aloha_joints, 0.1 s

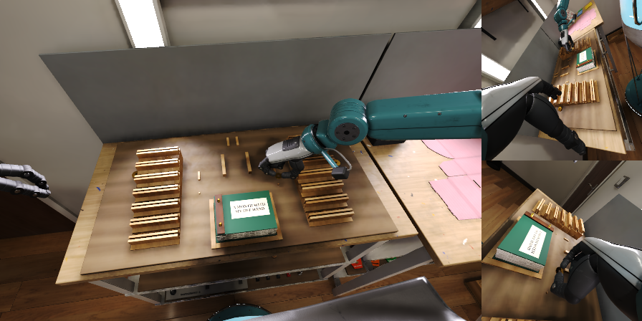R joints 92 58 -111 114 83 -33 -10, 427 -176 907, 0 -1 -100, 42 91 -1, 5, tips 18 32 106, 18 60 108, 6 44 67. L joints 58 95 -50 124 114 -59 -36, 361 330 1055, 0 0 -100, -49 87 0, 96, tips 15 12 123, 21 -106 124, 4 -106 125. Torso joints 333. Base. Head -12 52. Camera 133 -15 1382, 60 -13 -79, -20 -98 0
[1.008, 1.653, -0.871, 2.159, 1.993, -1.024, -0.634, 1.00, 0.015, 0.012, 0.123, 0.021, -0.106, 0.124, 0.004, -0.106, 0.125, 1.602, 1.011, -1.934, 1.993, 1.457, -0.569, -0.180, 0.05, 0.018, 0.032, 0.106, 0.018, 0.060, 0.108, 0.006, 0.044, 0.067, 0.333, 0.000, 0.000, 0.000, -0.206, 0.907]

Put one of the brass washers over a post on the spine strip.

[1.006, 1.653, -0.873, 2.158, 1.994, -1.020, -0.637, 1.00, 0.015, 0.012, 0.123, 0.021, -0.106, 0.124, 0.004, -0.106, 0.125, 1.583, 0.857, -1.920, 1.993, 1.305, -0.571, 0.034, 0.03, 0.017, 0.033, 0.105, 0.019, 0.058, 0.107, 0.006, 0.044, 0.067, 0.334, 0.000, 0.000, 0.000, -0.208, 0.906]
